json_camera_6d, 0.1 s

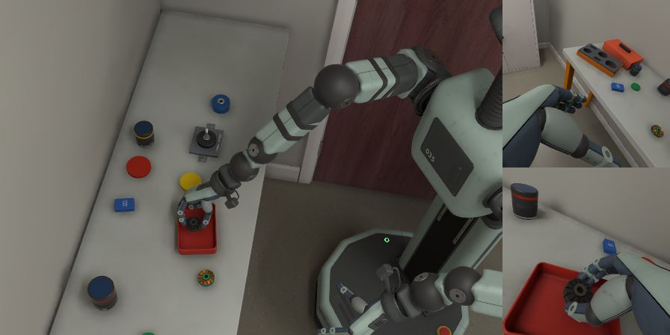R -140 133 1511, -16 87 47, -97 -23 10, 32, tips 12 17 104, 20 61 105, 5 62 105, -8 36 47. L 161 285 1240, -69 -15 70, 40 -89 21, 81, tips 13 10 103, 18 -89 104, 3 -89 105, -11 -90 102. Base. Camera 2233, 6 -56 -83
{"right": {"position": [-0.140, 0.133, 1.511], "rotation": [-0.199, 0.443, -0.874, -0.967, -0.232, 0.102], "gripper": 0.032, "thumb": [0.012, 0.017, 0.104], "index": [0.020, 0.061, 0.105], "middle": [0.005, 0.062, 0.105], "ring": [-0.008, 0.036, 0.047]}, "left": {"position": [0.161, 0.285, 1.240], "rotation": [-0.595, -0.433, -0.677, 0.404, -0.890, 0.214], "gripper": 0.081, "thumb": [0.013, 0.010, 0.103], "index": [0.018, -0.089, 0.104], "middle": [0.003, -0.089, 0.105], "ring": [-0.011, -0.090, 0.102]}, "base": [0.000, 0.000, 0.000]}

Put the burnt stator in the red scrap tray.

{"right": {"position": [-0.140, 0.135, 1.515], "rotation": [-0.199, 0.443, -0.874, -0.967, -0.233, 0.102], "gripper": 0.018, "thumb": [0.014, 0.042, 0.096], "index": [0.018, 0.048, 0.102], "middle": [0.005, 0.049, 0.101], "ring": [-0.008, 0.036, 0.047]}, "left": {"position": [0.161, 0.285, 1.240], "rotation": [-0.596, -0.432, -0.677, 0.404, -0.890, 0.213], "gripper": 0.081, "thumb": [0.013, 0.010, 0.103], "index": [0.018, -0.089, 0.104], "middle": [0.003, -0.089, 0.105], "ring": [-0.011, -0.090, 0.102]}, "base": [0.000, 0.000, 0.000]}
